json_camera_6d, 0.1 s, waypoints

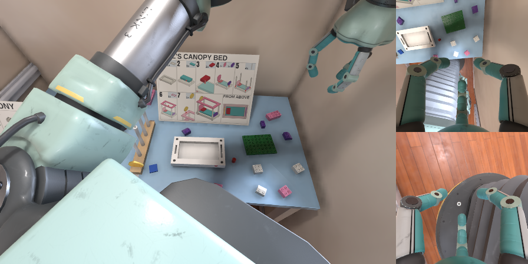R 133 853 658, -39 80 45, -68 -59 44, 60, tips 0 -38 147, 33 19 147, -33 19 147. L 299 -124 418, 0 59 81, 94 -27 20, 50, tips 0 33 147, 28 -16 147, -29 -16 147. Base. Head 34 54. Camera 1459, 0 -59 -81
{"right": {"position": [0.133, 0.853, 0.658], "rotation": [-0.616, 0.136, -0.776, -0.682, -0.585, 0.439], "gripper": 0.060, "thumb": [0.000, -0.038, 0.147], "index": [0.033, 0.019, 0.147], "middle": [-0.033, 0.019, 0.147]}, "left": {"position": [0.299, -0.124, 0.418], "rotation": [-0.336, -0.760, 0.556, 0.942, -0.271, 0.198], "gripper": 0.050, "thumb": [0.000, 0.033, 0.147], "index": [0.028, -0.016, 0.147], "middle": [-0.029, -0.016, 0.147]}, "base": [0.000, 0.000, 0.000], "head": [0.593, 0.940]}

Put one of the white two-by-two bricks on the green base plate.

{"right": {"position": [0.132, 0.853, 0.658], "rotation": [-0.611, 0.129, -0.781, -0.683, -0.584, 0.439], "gripper": 0.059, "thumb": [0.000, -0.039, 0.147], "index": [0.033, 0.019, 0.147], "middle": [-0.033, 0.019, 0.147]}, "left": {"position": [0.297, -0.124, 0.418], "rotation": [-0.324, -0.766, 0.555, 0.946, -0.265, 0.186], "gripper": 0.049, "thumb": [0.000, 0.033, 0.146], "index": [0.029, -0.017, 0.147], "middle": [-0.029, -0.016, 0.147]}, "base": [0.020, -0.025, -0.092], "head": [0.589, 0.939]}
